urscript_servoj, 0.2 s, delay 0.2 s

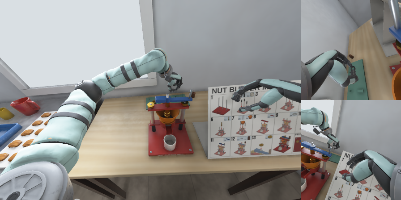R joints 91 75 -53 123 99 -61 83, 485 -72 1108, -1 51 -86, 93 32 18, 26, tips 13 20 105, 20 59 105, 6 59 105. L joints 86 60 -53 92 102 -82 43, 612 156 1021, 1 0 -100, -85 53 0, 5, tips 15 -27 91, 15 -50 92, 5 -37 54. Torso joints 193. Base. Head 28 29. Camera 175 42 1323, 66 41 -63, 46 -88 -9
servoj([1.5938, 1.3050, -0.9242, 2.1442, 1.7321, -1.0623, 1.4558]) # right
rq_move(172) # right
set_thumb([0.013, 0.020, 0.105]) # right
set_index([0.020, 0.059, 0.105]) # right
set_middle([0.006, 0.059, 0.105]) # right
servoj([1.5095, 1.0468, -0.9318, 1.6034, 1.7864, -1.4260, 0.7513]) # left
rq_move(241) # left
set_thumb([0.015, -0.027, 0.091]) # left
set_index([0.015, -0.050, 0.092]) # left
set_middle([0.005, -0.037, 0.054]) # left
set_torso([0.193])
set_base([0.000, 0.000, 0.0000])
set_head([0.4889, 0.5113])

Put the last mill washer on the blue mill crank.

set_middle([0.006, 0.058, 0.105]) # right
servoj([1.6151, 1.2250, -0.9122, 1.9042, 1.9587, -1.5474, 0.9969]) # left
rq_move(255) # left
set_thumb([0.015, -0.030, 0.089]) # left
set_index([0.015, -0.046, 0.090]) # left
set_middle([0.005, -0.037, 0.055]) # left
set_base([0.000, 0.000, -0.0002])
set_head([0.4876, 0.5116])
